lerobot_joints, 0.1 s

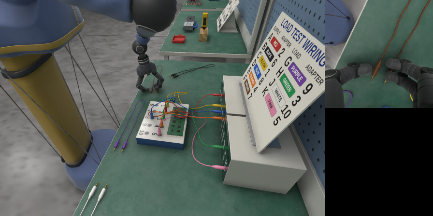R joints 78 20 -117 118 -69 -33 169, 526 -19 809, 15 -1 -99, 94 30 14, 28, tips 0 -26 159, 15 25 160, -15 24 160. Torso joints 849. Base. Camera 640 -906 1416, -5 76 -65, 100 2 -5
{"j1.pos": 77.7, "j2.pos": 19.9, "j3.pos": -116.7, "j4.pos": 118.0, "j5.pos": -69.3, "j6.pos": -33.1, "j7.pos": 169.2, "grip.pos": 18, "thumb_x.pos": 0.0, "thumb_y.pos": -26.2, "thumb_z.pos": 158.7, "index_x.pos": 15.2, "index_y.pos": 24.5, "index_z.pos": 160.3, "middle_x.pos": -15.2, "middle_y.pos": 24.3, "middle_z.pos": 160.3, "t1.pos": 848.5, "forward.pos": 0.0, "left.pos": 0.0, "turn_left.pos": 0.0}

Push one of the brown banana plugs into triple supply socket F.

{"j1.pos": 77.3, "j2.pos": 20.0, "j3.pos": -116.7, "j4.pos": 117.7, "j5.pos": -68.8, "j6.pos": -33.5, "j7.pos": 168.7, "grip.pos": 18, "thumb_x.pos": 0.0, "thumb_y.pos": -25.7, "thumb_z.pos": 158.6, "index_x.pos": 15.2, "index_y.pos": 24.1, "index_z.pos": 160.2, "middle_x.pos": -15.2, "middle_y.pos": 23.9, "middle_z.pos": 160.3, "t1.pos": 848.6, "forward.pos": 0.0, "left.pos": 0.0, "turn_left.pos": 0.0}
